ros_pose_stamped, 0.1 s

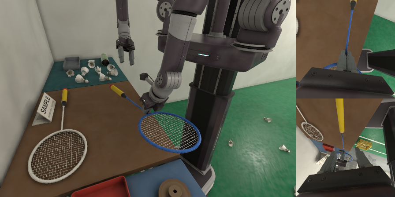R 219 -336 239, 32 55 -78, -93 2 -36, 58. L 327 -53 114, -6 -55 -84, -99 14 -3, 6. Base. Camera 691 355 490, -58 -64 -50, -74 67 2
right_pose: {position: {x: 0.2189, y: -0.3357, z: 0.2395}, orientation: {x: -0.696, y: 0.635, z: 0.072, w: 0.327}}
right_gripper: {position: 0.0579}
left_pose: {position: {x: 0.3271, y: -0.0532, z: 0.1140}, orientation: {x: 0.625, y: -0.726, z: 0.197, w: 0.208}}
left_gripper: {position: 0.0057}
base: {forward: 0.0000, left: 0.0000, turn_left: 0.000}

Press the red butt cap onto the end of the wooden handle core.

right_pose: {position: {x: 0.1915, y: -0.3288, z: 0.2351}, orientation: {x: -0.697, y: 0.635, z: 0.075, w: 0.326}}
left_pose: {position: {x: 0.3404, y: -0.1044, z: 0.0985}, orientation: {x: 0.607, y: -0.740, z: 0.187, w: 0.220}}
left_gripper: {position: 0.0004}
base: {forward: 0.0001, left: 0.0000, turn_left: 0.000}
